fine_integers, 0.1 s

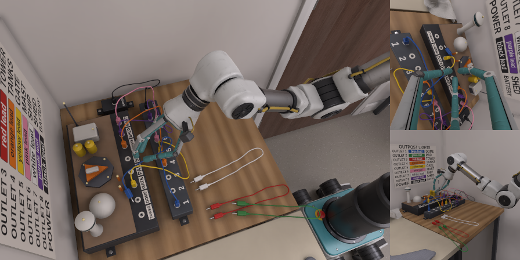R 753 -291 144, 66 7 -75, 53 -75 40, 16, tips 0 -14 200, 13 7 199, -13 8 199. Base. Camera 756 39 802, -20 -47 -86, -95 32 5
75296,-29076,14440,25826,10191,10150,1622,0,-1429,19969,1251,720,19941,-1274,756,19924,0,0,0

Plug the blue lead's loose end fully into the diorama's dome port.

75318,-29391,13088,26670,8643,10433,1630,0,-1484,19952,1270,752,19980,-1284,754,19919,-9,-6,-2
